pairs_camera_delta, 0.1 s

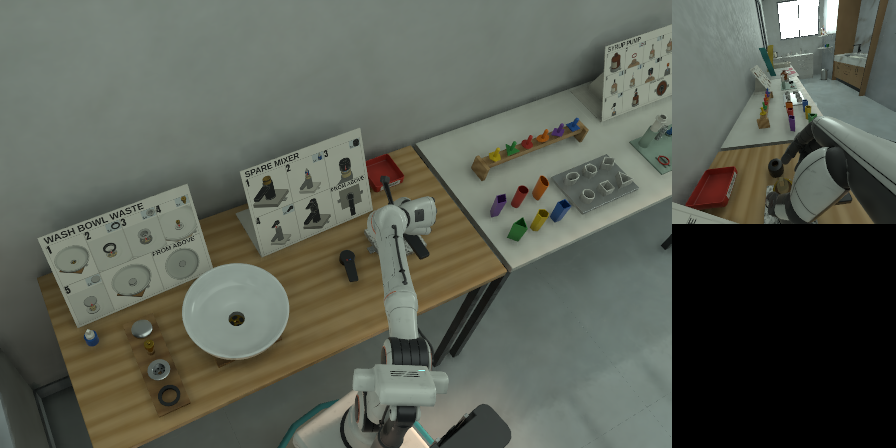R 214 -59 1968, -19 -10 98, 98 -8 18, 34, tips 22 28 177, 22 105 178, 9 62 105, -14 57 94, -30 56 84. Base. Camera 1752, 11 -57 -81

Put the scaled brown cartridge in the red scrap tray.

position x=+1 y=+12 z=+17 rotation rx=+0.1 ry=+0.0 rz=+0.0 grip=-15 thumb thumb_x=+0 thumb_y=+11 thumb_z=+0 index index_x=+0 index_y=-12 index_z=+0 middle middle_x=+0 middle_y=+0 middle_z=+0 ring ring_x=+0 ring_y=+0 ring_z=-1 little little_x=+0 little_y=+0 little_z=+0 | base forward=+0 left=+0 turn_left=+0.0
